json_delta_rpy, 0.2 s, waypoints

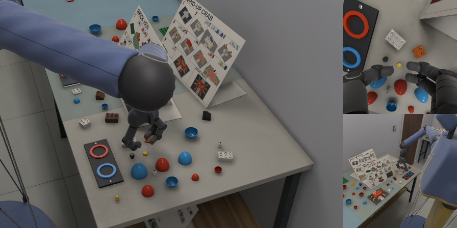R 439 -508 850, 0 0 -100, 99 -11 0, 26, tips 0 -25 159, 15 24 160, -15 24 160. Base. Camera -355 -1361 1999, 55 51 -66, 68 -73 1

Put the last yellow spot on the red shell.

{"arm": {"position": {"x": 0.7, "y": -11.0, "z": -14.6}, "rotation": {"roll": -0.3, "pitch": -0.3, "yaw": -0.1}, "thumb": {"thumb_x": 0.0, "thumb_y": -0.1, "thumb_z": 0.0}, "index": {"index_x": 0.0, "index_y": -0.3, "index_z": -0.1}, "middle": {"middle_x": 0.0, "middle_y": 0.1, "middle_z": -0.1}}}
